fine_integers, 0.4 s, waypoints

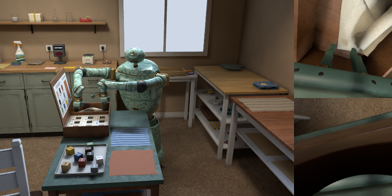R 656 -259 28, 6 -10 -99, -87 -49 -1, 3. L 532 -91 49, 0 0 -100, -79 -61 0, 37. Base. Camera 2140 1004 834, -86 -39 -33, -42 91 1
65592,-25865,2787,26610,-15558,1619,252,53159,-9106,4906,-28209,13795,8,3676,0,0,0

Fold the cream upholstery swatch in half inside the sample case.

65595,-25883,2773,26615,-15556,1623,222,53159,-9155,2707,-28368,13472,75,3676,3,8,-2
